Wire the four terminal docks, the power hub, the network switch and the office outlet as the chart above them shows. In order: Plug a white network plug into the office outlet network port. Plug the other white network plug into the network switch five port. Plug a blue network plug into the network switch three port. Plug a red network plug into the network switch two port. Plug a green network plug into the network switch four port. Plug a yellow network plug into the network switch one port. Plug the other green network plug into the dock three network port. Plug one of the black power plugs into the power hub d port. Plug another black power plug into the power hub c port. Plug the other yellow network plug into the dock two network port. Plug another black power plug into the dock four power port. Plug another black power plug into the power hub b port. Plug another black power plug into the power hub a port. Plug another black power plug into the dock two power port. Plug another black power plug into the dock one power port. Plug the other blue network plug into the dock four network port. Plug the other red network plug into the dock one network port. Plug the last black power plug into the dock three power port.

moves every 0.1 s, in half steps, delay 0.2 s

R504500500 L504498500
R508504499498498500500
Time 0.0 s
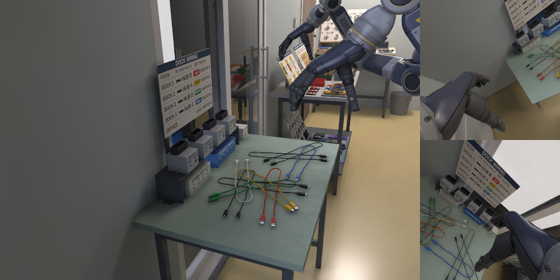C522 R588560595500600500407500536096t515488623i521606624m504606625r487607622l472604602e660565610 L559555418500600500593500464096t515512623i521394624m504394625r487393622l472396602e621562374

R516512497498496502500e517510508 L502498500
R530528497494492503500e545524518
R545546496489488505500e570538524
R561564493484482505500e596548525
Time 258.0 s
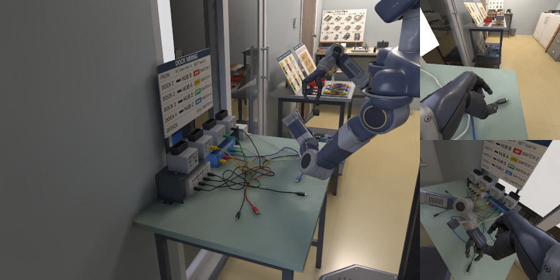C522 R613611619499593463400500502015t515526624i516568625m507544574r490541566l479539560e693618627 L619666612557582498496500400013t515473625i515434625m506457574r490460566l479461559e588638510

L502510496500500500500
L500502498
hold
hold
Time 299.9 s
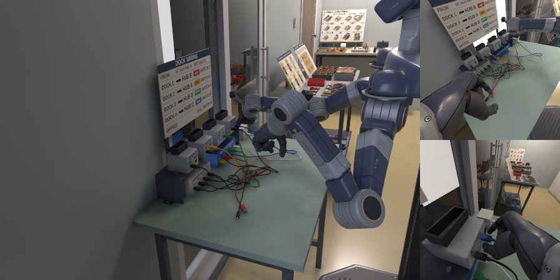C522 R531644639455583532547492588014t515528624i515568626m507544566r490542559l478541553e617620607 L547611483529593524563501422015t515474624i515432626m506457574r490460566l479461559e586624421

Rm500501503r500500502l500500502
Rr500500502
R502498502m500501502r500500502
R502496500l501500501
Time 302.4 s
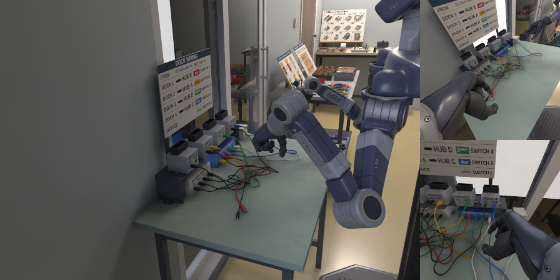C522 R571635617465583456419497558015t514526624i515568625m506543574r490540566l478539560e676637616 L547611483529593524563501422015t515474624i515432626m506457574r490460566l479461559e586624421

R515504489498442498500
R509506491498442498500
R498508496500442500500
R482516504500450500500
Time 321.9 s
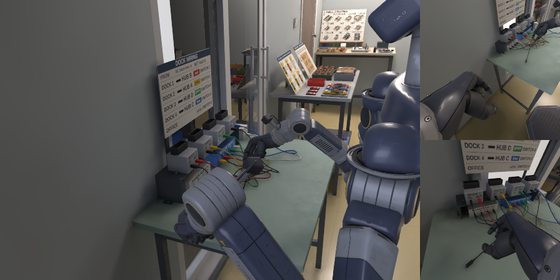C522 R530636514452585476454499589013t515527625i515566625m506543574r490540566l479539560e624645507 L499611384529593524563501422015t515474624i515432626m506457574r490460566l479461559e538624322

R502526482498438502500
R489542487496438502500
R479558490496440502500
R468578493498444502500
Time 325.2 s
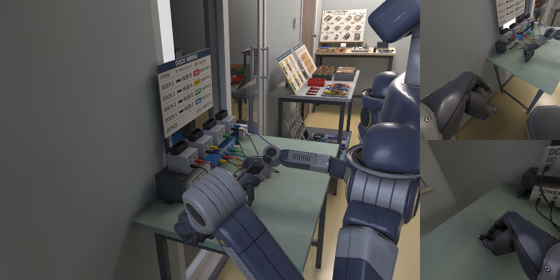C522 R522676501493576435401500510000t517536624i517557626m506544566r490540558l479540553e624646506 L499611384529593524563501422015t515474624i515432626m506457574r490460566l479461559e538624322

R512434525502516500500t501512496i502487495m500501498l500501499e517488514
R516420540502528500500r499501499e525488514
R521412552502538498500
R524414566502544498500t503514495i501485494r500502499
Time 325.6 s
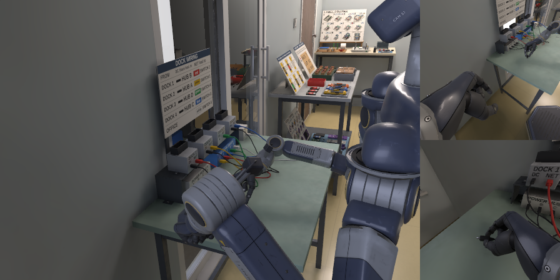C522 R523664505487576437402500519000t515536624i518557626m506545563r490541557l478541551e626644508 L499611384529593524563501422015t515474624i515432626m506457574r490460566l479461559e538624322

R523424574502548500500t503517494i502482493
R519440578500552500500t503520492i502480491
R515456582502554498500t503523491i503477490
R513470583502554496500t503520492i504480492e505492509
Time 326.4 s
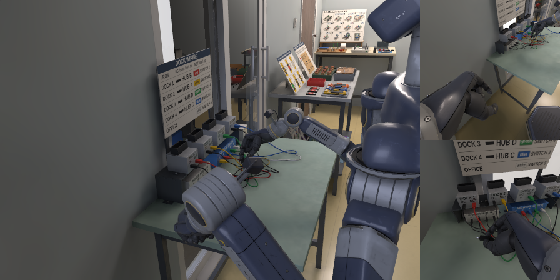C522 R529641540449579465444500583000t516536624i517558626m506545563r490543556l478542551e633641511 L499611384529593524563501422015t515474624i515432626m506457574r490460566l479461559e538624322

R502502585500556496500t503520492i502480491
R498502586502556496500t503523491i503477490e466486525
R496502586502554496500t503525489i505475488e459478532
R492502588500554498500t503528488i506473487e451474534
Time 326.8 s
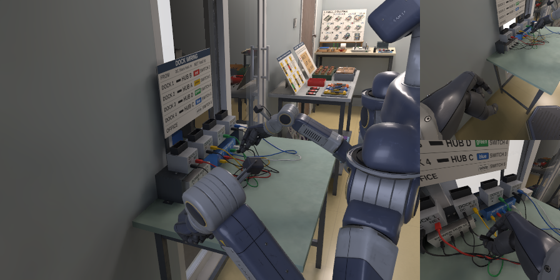C522 R529640560441580489482500598000t517536624i516557626m506545563r490543556l478542551e628640514 L499611384529593524563501422015t515474624i515432626m506457574r490460566l479461559e538624322

R486504587500554498500e441468535
R478506586500550496500e432460536
R473508580500544496500t502527488e429456532
R470510564500534498500e434460524
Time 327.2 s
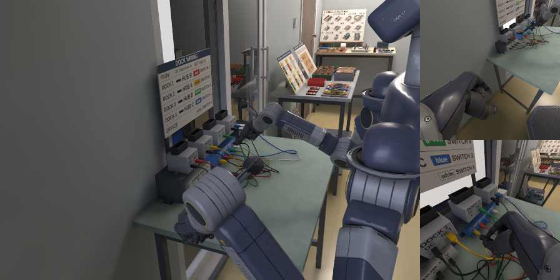C522 R526641581443581513522500598000t518537624i516557626m506545563r490543556l478542551e618634521 L499611384529593524563501422015t515474624i515432626m506457574r490460566l479461559e538624322

R468512547500522498500
R471512530500510498500
R476510516500504500500
R487504507t501524490i505475489
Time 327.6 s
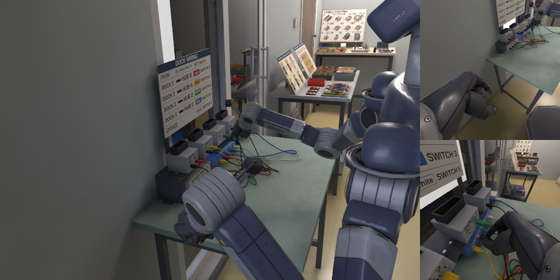C522 R519643595449582524543500590000t518537624i516557626m506545563r490543556l478542551e604626526 L499611384529593524563501422015t515474624i515432626m506457574r490460566l479461559e538624322

Rt500516494i503483493
Rt499512496i502487495
hold
hold
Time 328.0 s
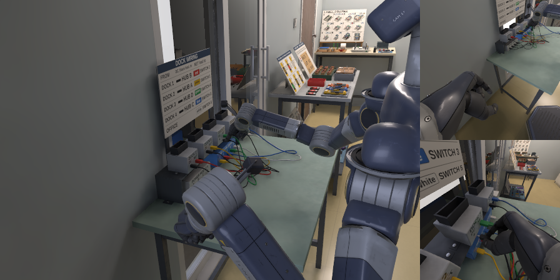C522 R516644596449582525544500590000t518536624i516557626m506545563r490543556l478542551e600624527 L499611384529593524563501422015t515474624i515432626m506457574r490460566l479461559e538624322

hold
hold
hold
hold
hold
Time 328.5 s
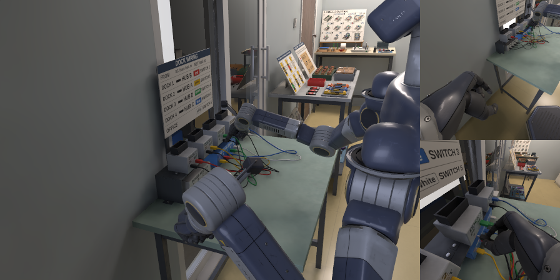C522 R516644596449582525544500590000t517536624i516557626m506545563r490543556l478542551e600624527 L499611384529593524563501422015t515474624i515432626m506457574r490460566l479461559e538624322

hold
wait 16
Rt498513495
hold
hold
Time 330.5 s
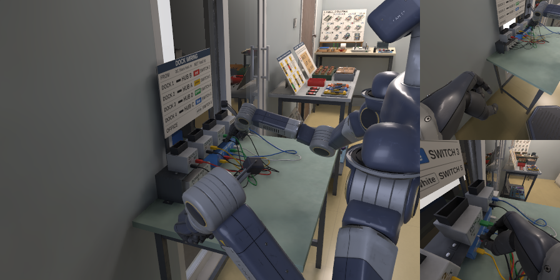C522 R516644596449582525544500590001t517536624i516557626m506545563r490543556l478542551e600624527 L499611384529593524563501422015t515474624i515432626m506457574r490460566l479461559e538624322

hold
R500498502502496502500
R498498504503492506500
R498500504503492506500t501514496
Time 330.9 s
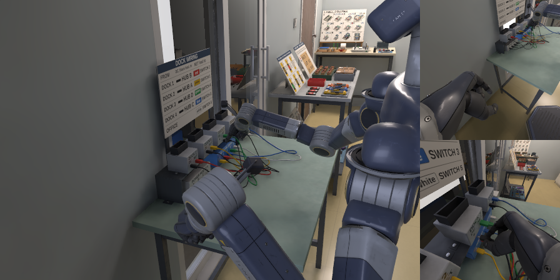C522 R516644596449582525544500590001t515536624i516557626m506545563r490543556l478542551e600624527 L499611384529593524563501422015t515474624i515432626m506457574r490460566l479461559e538624322

R496498504503492506500
R496498502
R496498502
R494498499
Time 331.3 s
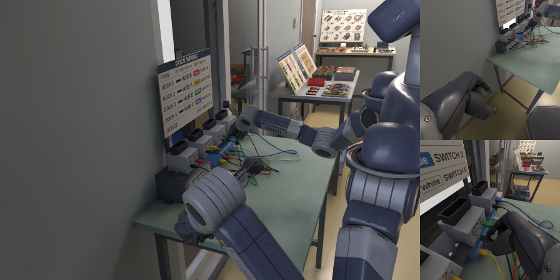C522 R515644597444580524538499592001t515536624i516557626m506545563r490543556l478542551e602625526 L499611384529593524563501422015t515474624i515432626m506457574r490460566l479461559e538624322

R494498499
Rt502516494i503484494
Rt503519493i504481493
Rt504522491i504478491
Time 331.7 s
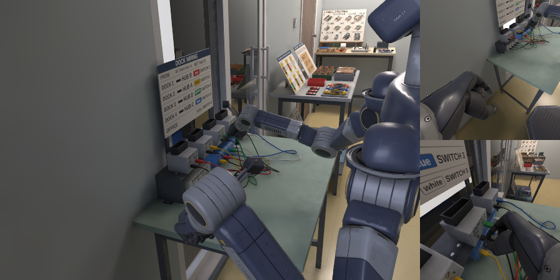C522 R514644597444579524538499592000t515536624i516557626m506545563r490543556l478542551e601625526 L499611384529593524563501422015t515474624i515432626m506457574r490460566l479461559e538624322

Rt504523490i503475488
Rt504525489i502473487
Rt505527488i504472486
hold
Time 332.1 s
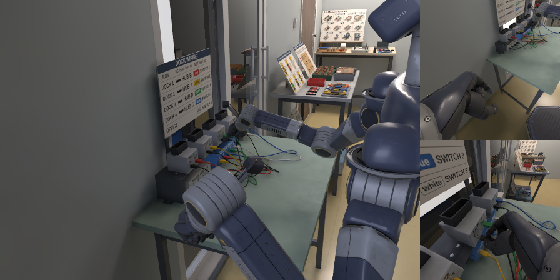C522 R514644598444579524538499592000t515537624i517558626m506545563r490543556l478542551e601625526 L499611384529593524563501422015t515474624i515432626m506457574r490460566l479461559e538624322

hold
R502500496
R509500493
R515500493
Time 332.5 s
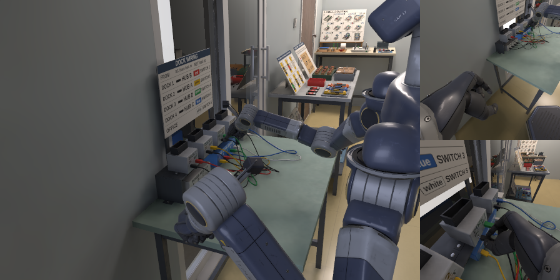C522 R514644597444579524538499592000t515537624i516557626m506545563r490543556l478542551e601625526 L499611384529593524563501422015t515474624i515432626m506457574r490460566l479461559e538624322

R516498495t504520492i504479491
Rt503512496i502487495
R504498498
hold
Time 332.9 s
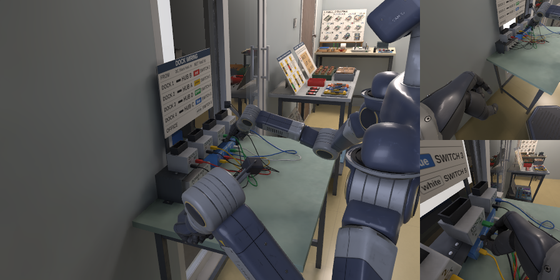C522 R516644596444579524538499592000t516536624i516557626m506545563r490543556l478542551e603626526 L499611384529593524563500422015t515474624i515432626m506457574r490460566l479461559e538624322

hold
hold
hold
hold
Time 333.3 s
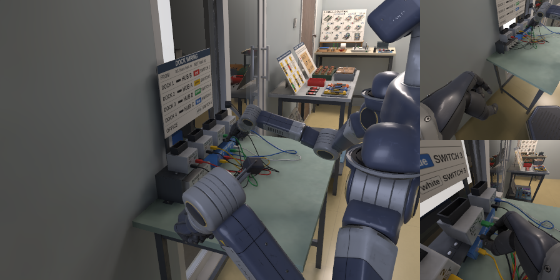C522 R516644596444579524538499592000t518536624i516558626m506545563r490543556l478542551e603627526 L499611384529593524563501422015t515474624i515432626m506457574r490460566l479461559e538624322

hold
hold
hold
Rt499513496
hold
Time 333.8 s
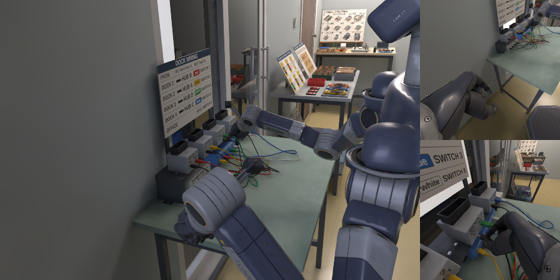C522 R516644596444579524538499592000t518536624i516558626m506545563r490543556l478542551e604627526 L499611384529593524563501422015t515474624i515432626m506457574r490460566l479461559e538624322

hold
hold
hold
hold
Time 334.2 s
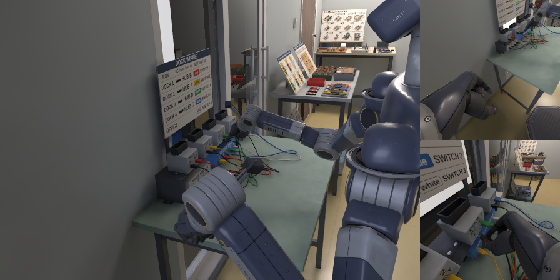C522 R516644596444579524538499592001t517536624i516557626m506545563r490543556l478542551e604627526 L499611384529593524563501422015t515474624i515432626m506457574r490460566l479461559e538624322

hold
hold
hold
hold
hold
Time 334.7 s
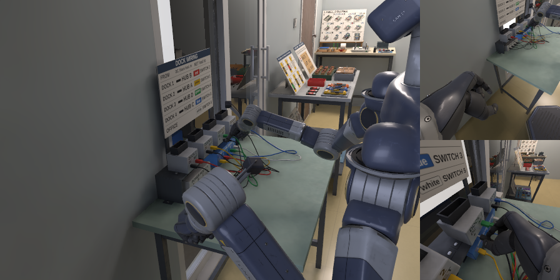C522 R516644596444579524538499592001t517536625i516557626m506545563r490543556l478542551e603627526 L499611384529593524563501422015t515474624i515432626m506457574r490460566l479461559e538624322

hold
hold
hold
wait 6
R498498502500498502500
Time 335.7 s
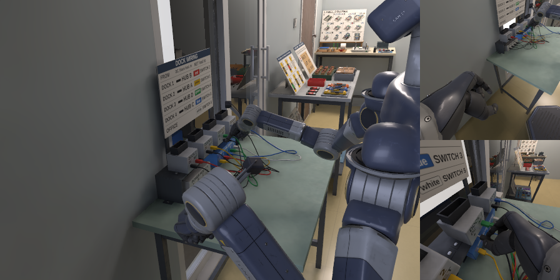C522 R516644596444579524538499592001t516536625i516557626m506545563r490543556l478542551e603627526 L499611384529593524563501422015t515474624i515432626m506457574r490460566l479461559e538624322

R494498503
R492498503502498502500
R492498501
R494500499
R494498499
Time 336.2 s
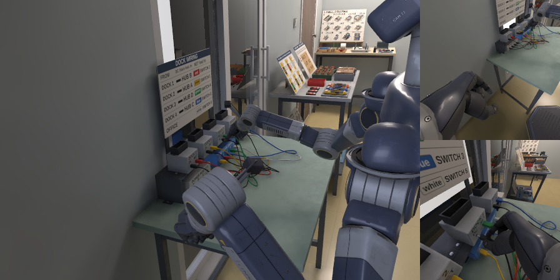C522 R515644597442578523537500593001t516535625i516557626m506545563r490543556l478542551e603626526 L499611384529593524563501422015t515474624i515432626m506457574r490460566l479461559e538624322

hold
Rt502517494i503484494
Rt501519493i503481493
Rt502522491i504479491
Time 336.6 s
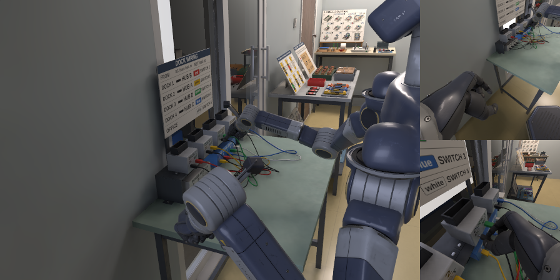C522 R514644597442578523537499593001t516536624i516557625m506545563r490543556l478542551e602626526 L499611384529593524563501422015t515474624i515432626m506457574r490460566l479461559e538624322

Rt502524490i504476490
Rt503531485i506470484
R494498497500500500500t505538478i509462476
R488498497500502500500t505539478i508460475
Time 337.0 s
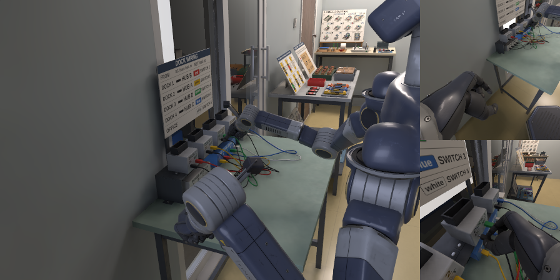C522 R514644597442578523537499593000t516537624i516558626m506545563r490543556l478542551e602626526 L499611384529593524563501422015t515474624i515432626m506457574r490460566l479461559e538624322

R486498497
R486500497i509460475
R486500499500500502500
hold
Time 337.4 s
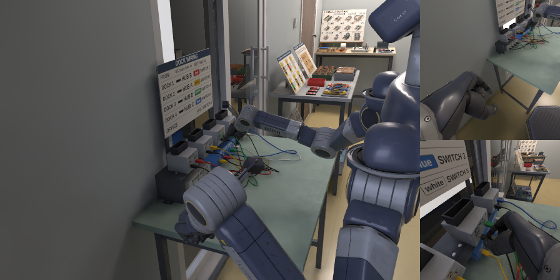C522 R513644597443579524539499592000t516538624i516558626m506545563r490543556l478542551e600625526 L499611384529593524563501422015t515474624i515432626m506457574r490460566l479461559e538624322

hold
hold
hold
R488498499
R484498501502500500500e489488505
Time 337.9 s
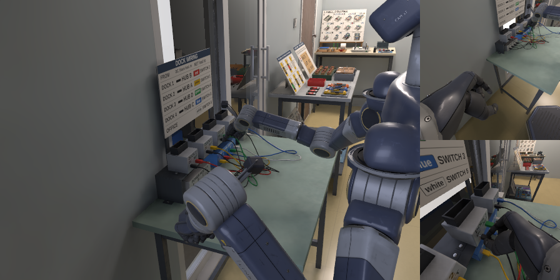C522 R513644597443579525540500592000t516538624i516558626m506545563r490543556l478542551e600625526 L499611384529593524563501422015t515474624i515432626m506457574r490460566l479461559e538624322

R478500500
R474500500500502502500
R472500497i510458474
R476500496
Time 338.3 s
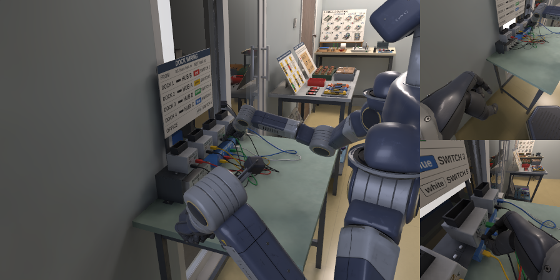C522 R512644598444579526541499591000t514539623i516559626m506545563r490543556l478542551e599623527 L499611384529593524563501422015t515474624i515432626m506457574r490460566l479461559e538624322

hold
hold
R488500499t507535480i509459475
R496500500t507533483i509461478
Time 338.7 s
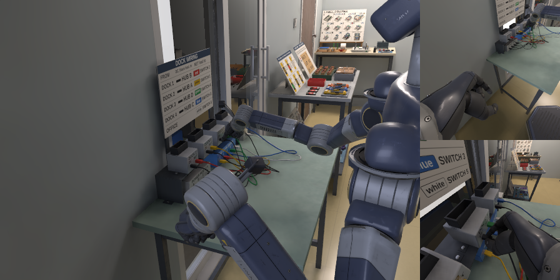C522 R511644598445579527543500590000t513540623i515560626m506545563r490543556l478542551e597622527 L499611384529593524563501422015t515474624i515432626m506457574r490460566l479461559e538624322

R502500500t506531484i508463480
R506500501t505530485i507464481
R504498498t505530485i507465482
R504498498t504529486i507466483
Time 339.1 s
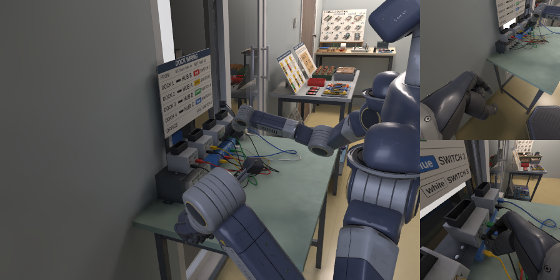C522 R512644598444578526542499591000t514539623i516559626m506545563r490543556l478542551e598623526 L499611384529593524563501422015t515474624i515432626m506457574r490460566l479461559e538624322

Ri507467483
hold
Ri506468484
Rt503529486
hold
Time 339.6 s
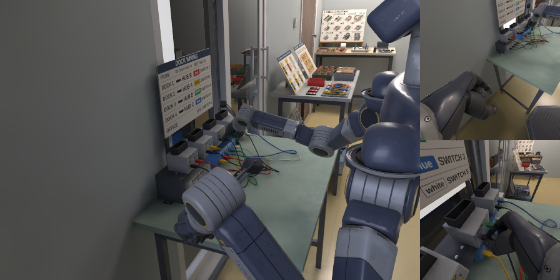C522 R512644598443578526541500591000t515538624i516559626m506545563r490543556l478542551e599624526 L499611384529593524563501422015t515474624i515432626m506457574r490460566l479461559e538624322

R506498499
hold
hold
Rt502522490i504475489
Rt500508497i501491497
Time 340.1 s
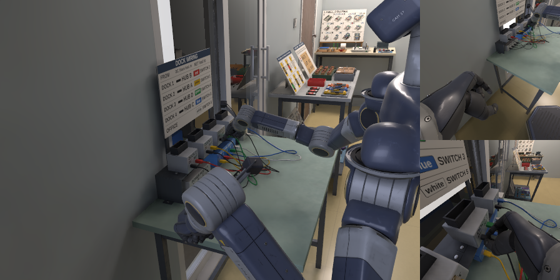C522 R512644598443578526541500591000t515538624i516559626m506545563r490543556l478542551e599624526 L499611384529593524563500422015t515474624i515432626m506457574r490460566l479461559e538624322

Rt500499500i500501500
R504498500t500498500i500502500
R504498500t500497500i500503500
Rt500497500i500504500
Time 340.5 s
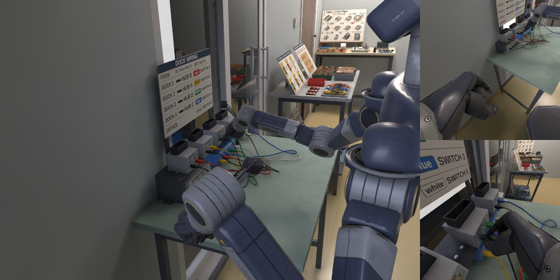C522 R512644598443578526541500591002t515536624i516560626m506545563r490543556l478542551e599624526 L499611384529593524563501422015t515474624i515432626m506457574r490460566l479461559e538624322

Rt500495500i499504500m500498503r500498504l500500503
Ri499502499m500499503r500499504l500499503
Rm500499507r500498507l501498506
Rl500499503
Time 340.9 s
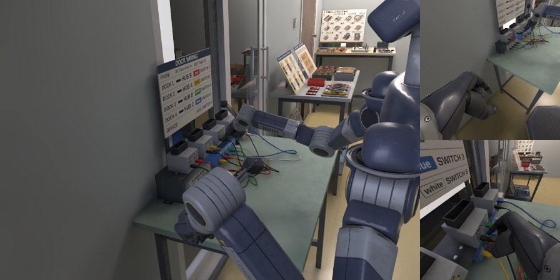C522 R513644598443578526541500591008t515531624i516564626m506544564r490541558l478541553e599624526 L499611384529593524563501422015t515474624i515432626m506457574r490460566l479461559e538624322

Rr500500504l500500503
Rm500500502r500500502l500500502
Rm500500502r500500502
Rm500500502
R502496498m500500502r500500501l501500501
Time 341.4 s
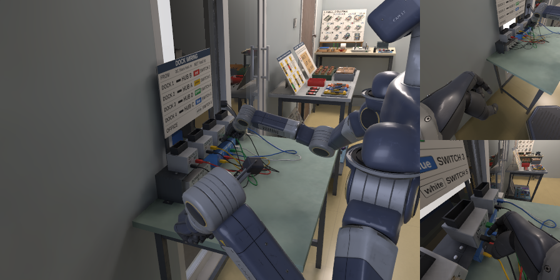C522 R512644598443578526541500591009t515530624i515565625m506543571r490540565l478540558e599624526 L499611384529593524563501422015t515474624i515432626m506457574r490460566l479461559e538624322

R509488495m500500502
R517476491m500500502l501499501
R529466489
R534458477e524502506
R525458450e518506502
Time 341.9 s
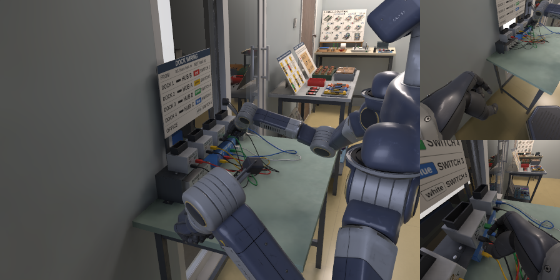C522 R515640597443578526541500591009t515530624i515565625m507543574r490540566l479539559e601624527 L499611384529593524563501422015t515474624i515432626m506457574r490460566l479461559e538624322

R507464420500502498500e503510494
R479478400498502496500e479508488
R456494390e459504484
R446502387498500498500e449502481
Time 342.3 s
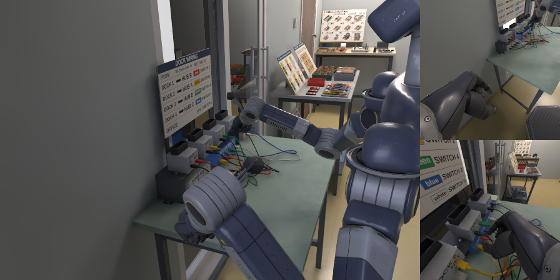C522 R518632584444579527542499591009t515530624i515565625m507543574r490540566l479539560e605626526 L499611384529593524563501422015t515474624i515432626m506457574r490460566l479461559e538624322

R446502389498500498500e442498479
R448500389498502496500e436494476
R448500389e434490474
R449500393498500498500e434488470
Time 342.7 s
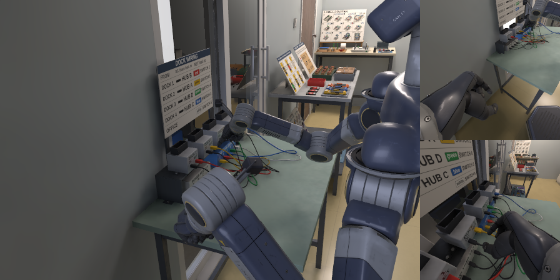C522 R507633559446580526542500591009t515530624i515565625m507543574r490540566l479539560e595627522 L499611384529593524563500422015t515474624i515432626m506457574r490460566l479461559e538624322

R453502401496500498500e437488466
R457508426498500498500e445488469
R460512452e458488474
R464520481e470490481
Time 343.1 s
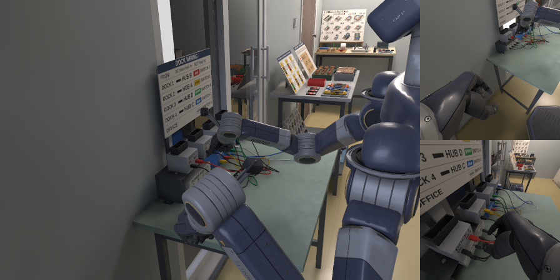C522 R495633537448581525543500590009t515530624i515565625m507543574r490540566l479539560e581625516 L499611384529593524563501422015t515474624i515432626m506457574r490460566l479461559e538624322

R466526503498500500500
R473524512
R481516510
R491508507
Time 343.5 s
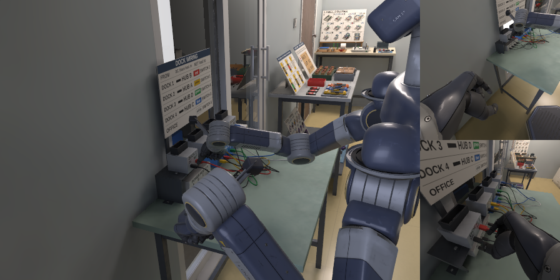C522 R487638534449582525544500590009t515530624i515565625m507543574r490540566l479539560e574623511 L499611384529593524563501422015t515474624i515432626m506457574r490460566l479461559e538624322

hold
hold
hold
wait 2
R502500500
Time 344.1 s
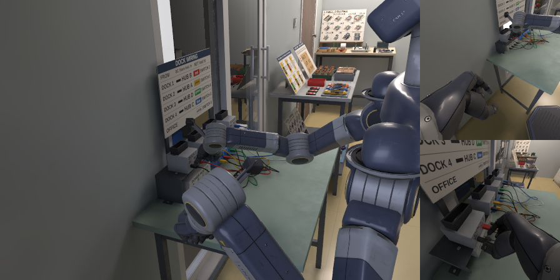C522 R485640535448582525543500590009t515530624i515565625m507543574r490540566l479539560e572622510 L499611384529593524563501422015t515474624i515432626m506457574r490460566l479461559e538624322

R500500502
hold
R502498500
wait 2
R498510502500504500500t500502500i500497500
R491520505500510500500t501511497i502489497m500501498r500500498l500501498
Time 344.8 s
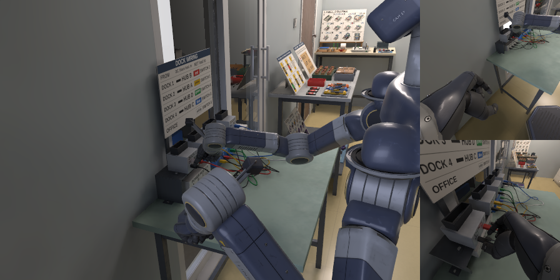C522 R484640535448582525543500590009t515530624i515565625m507543574r490540566l479539560e572622510 L499611384529593524563501422015t515474624i515432626m506457574r490460566l479461559e538624322

R489522505500512500500t500504499i500495499m500501500r501500500l500501500
R491520505500510500500t500498501i500503501r500500501l500500501
R496512504500506500500t500494502i499506502
Rt500495502
